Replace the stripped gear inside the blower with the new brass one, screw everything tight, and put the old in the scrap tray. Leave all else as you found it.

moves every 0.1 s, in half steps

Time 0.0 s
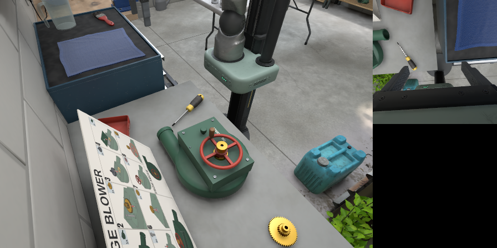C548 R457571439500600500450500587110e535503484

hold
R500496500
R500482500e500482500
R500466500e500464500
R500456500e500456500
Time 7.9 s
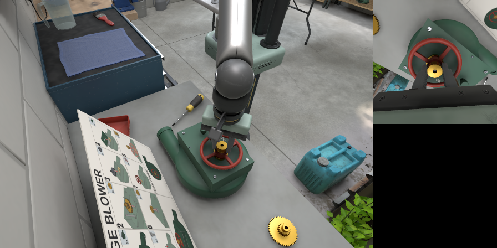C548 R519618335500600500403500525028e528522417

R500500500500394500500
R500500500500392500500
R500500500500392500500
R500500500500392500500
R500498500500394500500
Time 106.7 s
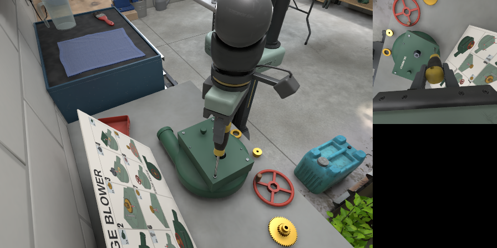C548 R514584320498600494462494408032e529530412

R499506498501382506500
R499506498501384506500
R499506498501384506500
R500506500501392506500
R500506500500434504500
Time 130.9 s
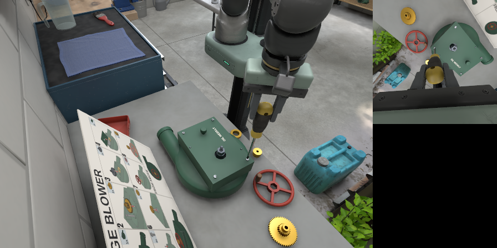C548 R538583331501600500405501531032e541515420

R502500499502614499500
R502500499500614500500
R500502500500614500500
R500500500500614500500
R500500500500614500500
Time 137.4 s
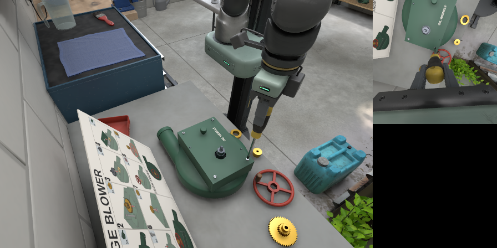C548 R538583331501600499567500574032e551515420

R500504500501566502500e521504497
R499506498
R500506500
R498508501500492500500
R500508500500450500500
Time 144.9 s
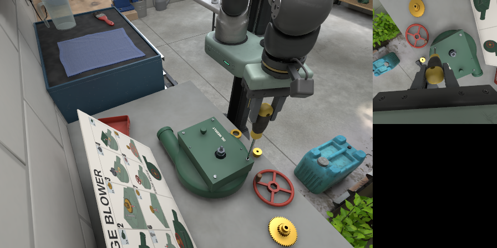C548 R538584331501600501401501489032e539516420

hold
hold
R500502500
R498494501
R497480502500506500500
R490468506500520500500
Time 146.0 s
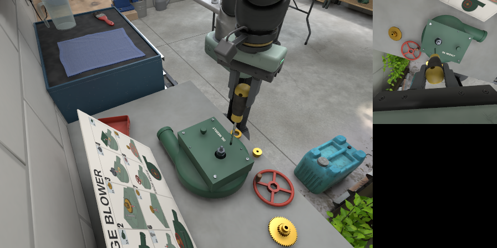C548 R524575338501600500427501569032e537509427

R446486530500600500500e505478520
R446492530502600499500
R447496529500600500500
R446498530501600502500
R446500530500602500500
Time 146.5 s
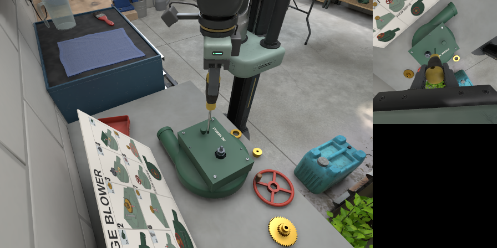C548 R509573346501600499516501599032e538504432

R447506529500602500500
R446508530500600500500
R447510529500598500500
R451510527501592502500
R461508521501572502500
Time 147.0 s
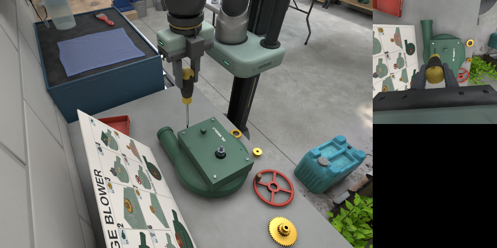C548 R495576354500600499588501547032e537502433

R473506514500548500500
R485504506500524500500
R497502502
hold
R502498499500500500500
hold
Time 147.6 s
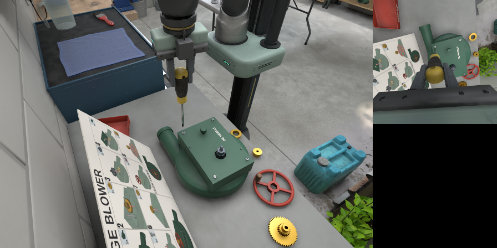C548 R493577355500600499595501532032e537503433

R500502500
R501514502
R501524502
R501530502
R500528500497500499500
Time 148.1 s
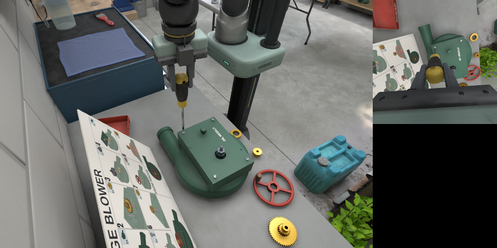C548 R493581356500600499595501532032e537503433

R500520500
R500510500
R500508500
R500508500500492500500
R500506500500452500500
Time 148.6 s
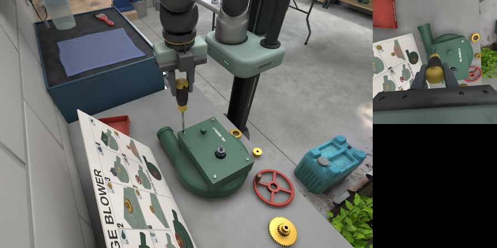C548 R493584356500600498594501534032e537503432

R500506500500408500500
R500506500500388500500
R500506500500384500500
R500506500502384499500
R498506501502384499500
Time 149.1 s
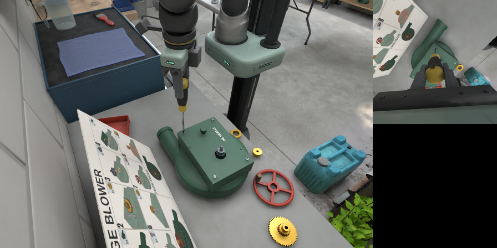C548 R493584356501600499521501598032e531502435

R498506501500384500500
R498506501500384500500
R500506500502384499500e480504502
R500506500502384499500
R501506502500384500500
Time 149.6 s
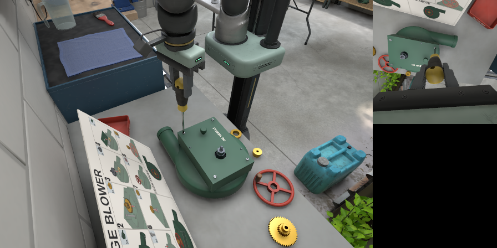C548 R493584356501600501422500563032e525503437

R499506503499384498500
R498506501502382499500
R500506500502384499500
R500506500500384500500
R498506501500384500500
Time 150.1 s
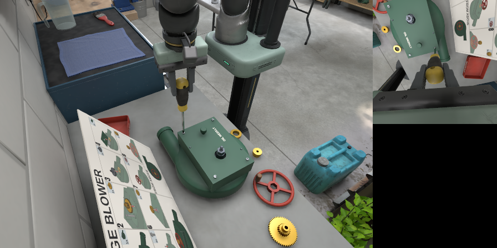C548 R493584356499600501409500458032e518503439

R498506501502384499500
R498506501502384499500
R500506500500384500500
R500506500500384500500
R498506501502382499500
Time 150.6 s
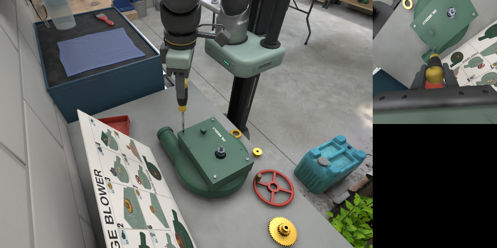C548 R493584356498600501497501400032e512504441

R498506501502390499500
R498506501500434500500
R498506501500478500500
hold
R500506500
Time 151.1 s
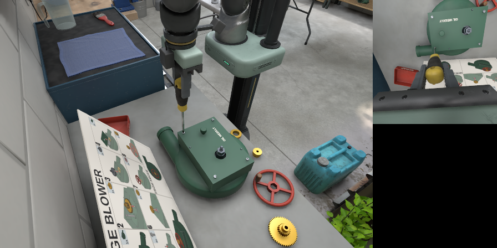C548 R493584356498600500547501412032e508505443

hold
R500502500
R498498501
R498494501
R500492500500508500500
R500494500500548500500
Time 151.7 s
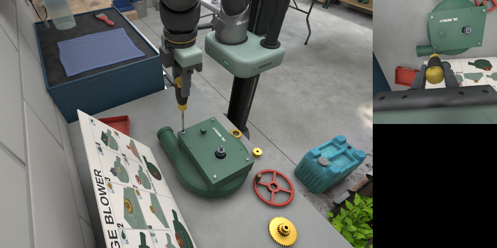C548 R493583356498600500545501411032e509505443

R500498500500592500500
R500500500500610500500
R500500500500614500500
R500500500500614500500
R500500500500614500500
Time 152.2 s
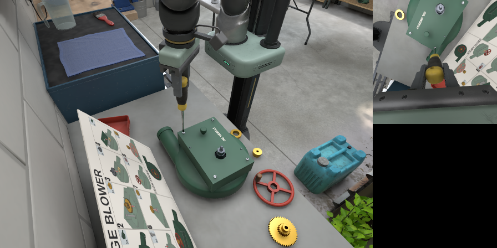C548 R493583356499600501449500414032e515503441

R500500500500614500500
R500498500500614500500
R501498502500614500500
R501500502500616500500
R502502499500614500500e528500488
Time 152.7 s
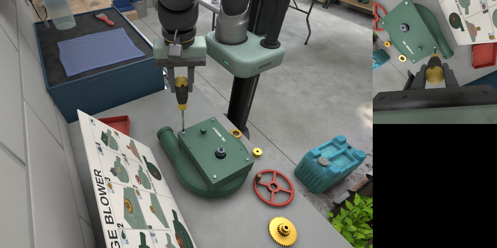C548 R493583356500600501400500508032e521502438

R499500498500614500500
R500498500500614500500
R500500500500614500500
R500500500500614500500
R500500500500614500500
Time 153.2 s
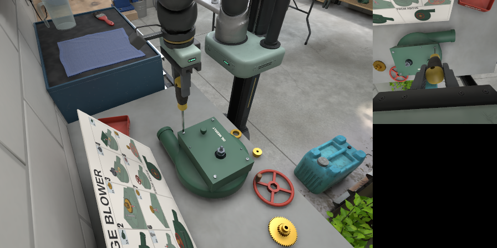C548 R493583356502600500463500593032e527502436

R500500500500614500500
R500500500500616500500
R500500500500616500500
R500500500500614500500
R500502500500614500500
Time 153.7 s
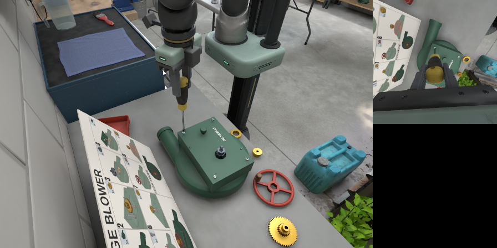C548 R493583356501600499567500574032e534503434

R500502500500606500500
R500502500500564500500
R500506500501522502500
R500508500
R500508500500492500500
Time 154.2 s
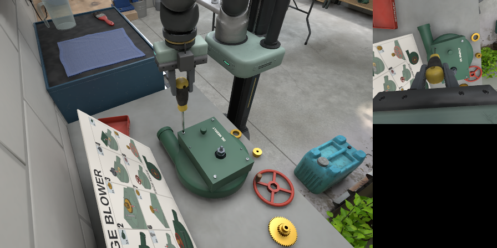C548 R493584356499600498595501531032e537503432

R498508501500450500500
R500506500500406500500
R500506500500386500500
R500506500502382499500
R500506500502384499500
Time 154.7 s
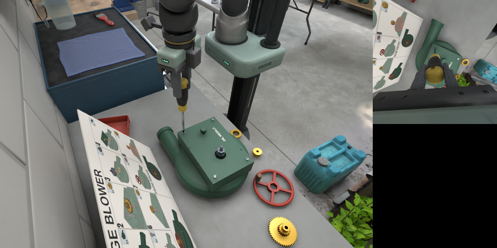C548 R493584356501600499542501591032e532502435

R500506500500384500500
R498506501500382500500
R498506501502382499500e480502502
R500506500502384499500
R500506500500384500500
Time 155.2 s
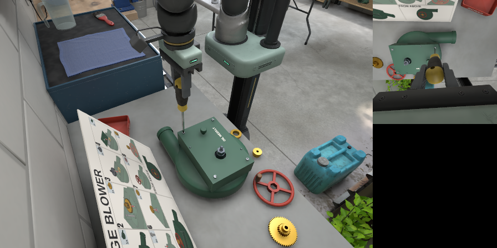C548 R493584356501600500438500578032e526502436

R498506501500382500500
R498506501502382499500
R500506500500384500500
R500506500500384500500
R500506500500382500500
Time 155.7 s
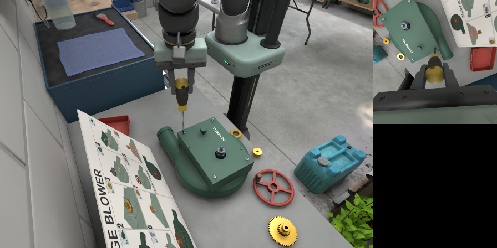C548 R493584356500600501402500479032e519503438

R498506501502382499500
R498506501500384500500
R498506501500384500500
R500506500500382500500
R500506500502382499500
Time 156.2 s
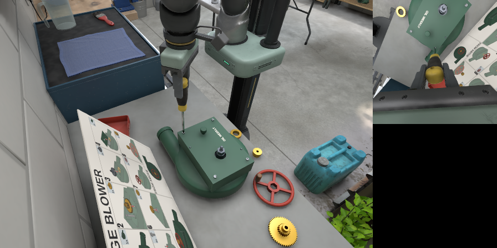C548 R493584356498600501476500403032e513504441

R500506500502384499500
R500506500500392500500
R498506501500432500500
R498506501502476499500
R500506500502494499500
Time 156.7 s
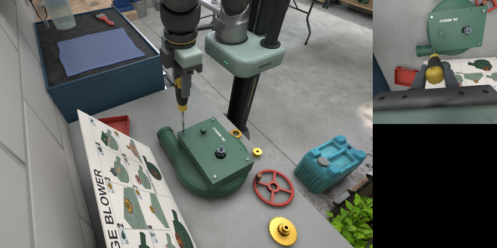C548 R493584356498600500547500412032e508505443

R500506500
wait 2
R500502500
R500498500
R500494500
R500492500500508500500
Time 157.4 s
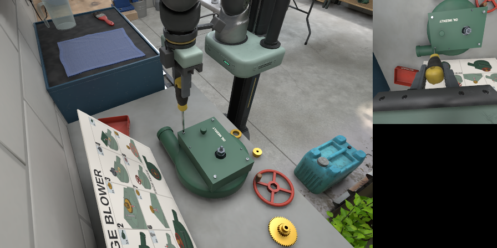C548 R493583356498600500547501412032e508505443

R499494503500550500500
R501498502500592500500
R500500500500610500500
R500500500500614500500
R500500500500614500500
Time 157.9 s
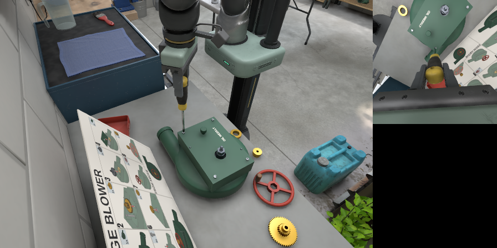C548 R493583356499600501458501409032e513503441

R500498500500614500500
R500498500500614500500
R500500500500614500500
R500500500500614500500
R500500500502614499500
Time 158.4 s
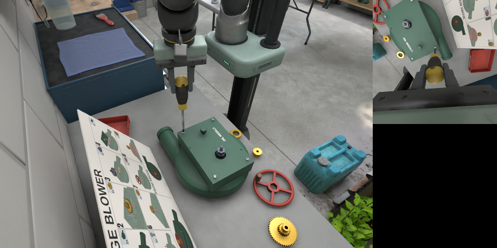C548 R493583356501600501400501497032e519503439

R500500500502616499500
R500500500500616500500
R502500499500614500500
R502500499500614500500
R499500498500614500500
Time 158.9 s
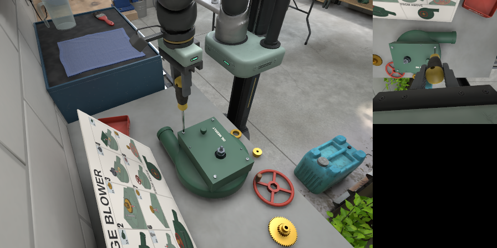C548 R493583356502600500453501588032e525502437

R500500500500614500500e530500492
R500500500500614500500
R500500500500614500500
R498500501500614500500
R500500500500614500500
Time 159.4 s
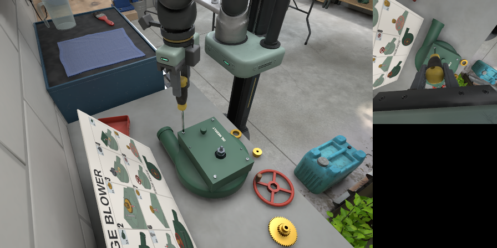C548 R493583356501600498558501581032e532502435

R502500499500614500500
R500500500500606500500
R500504500501566502500
R500506500501522502500
R500506500
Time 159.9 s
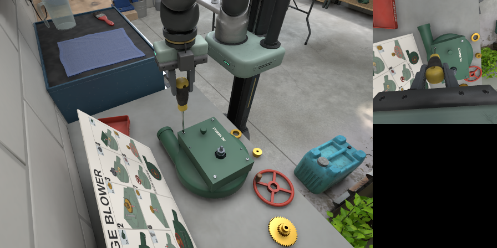C548 R493584356499600498595501532032e537503433

R498508501500492500500
R498508501500450500500
R500508500500406500500
R500506500500388500500
R500506500500384500500
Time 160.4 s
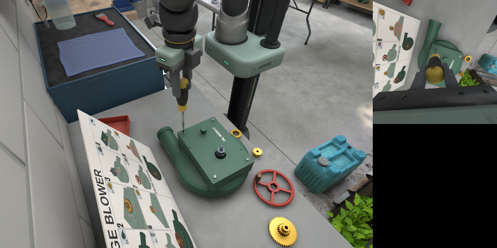C548 R493584356501600498552501585032e533502434

R500506500502382499500
R500506500502382499500
R500506500500384500500
R500506500500384500500
R500506500502384499500
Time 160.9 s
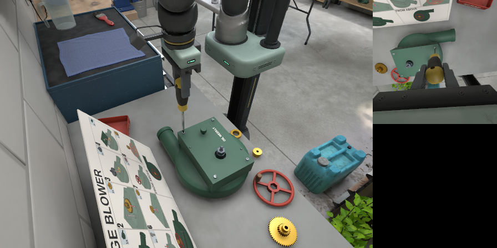C548 R493584356501600500447500585032e526502436

R498506501502384499500
R499506503500382500500
R498506501500382500500
R500506500502384499500
R500506500502384499500
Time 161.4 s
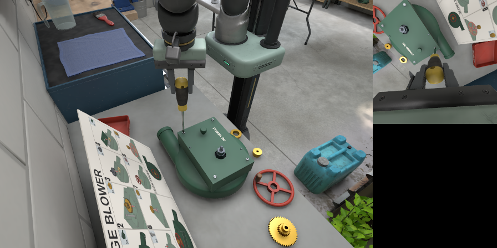C548 R493584356500600502401500490032e520503438

R500506500500382500500
R498506501500384500500
R498506501502384499500e482502506
R500506500500384500500
R500506500500382500500
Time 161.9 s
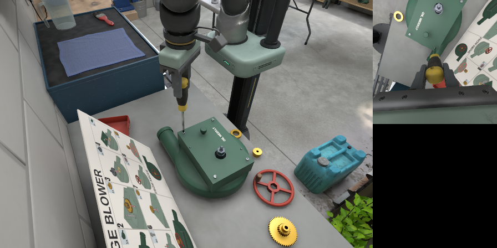C548 R493584356498600501465500406032e514503441

R500506500502382499500
R500506500502384499500
R500506500500392500500
R498506501500432500500
hold
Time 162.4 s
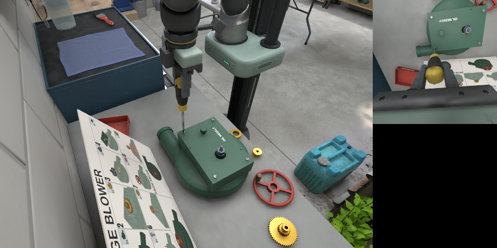C548 R493584356498600499547501412032e508505443

hold
R500506500500498500500
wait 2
R500502500
R500498500
R500494500
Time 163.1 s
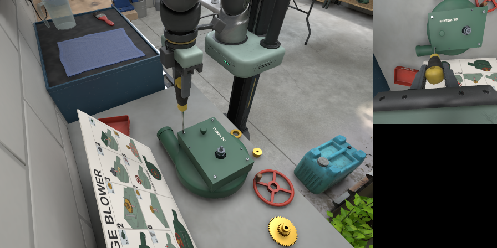C548 R493584356498600499548501412032e508504443

R500492500500508500500
R500494500500548500500
R500498500502592499500
R500500500500612500500
R500500500500614500500
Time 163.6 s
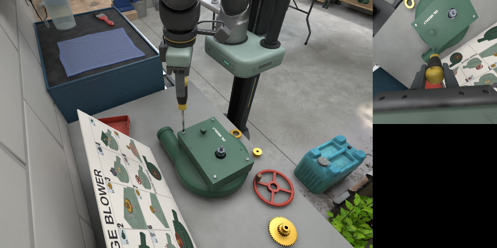C548 R493583356498600501479500402032e512504442

R501500502500614500500
R500500500500614500500
R500498500500614500500
R500498500500614500500
R500500500500614500500
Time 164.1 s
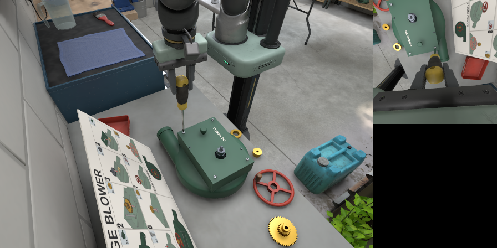C548 R493583356500600501403500475032e518503439

R500500500500614500500
R500500500500614500500
R500500500500614500500
R500500500500614500500
R502500499500616500500
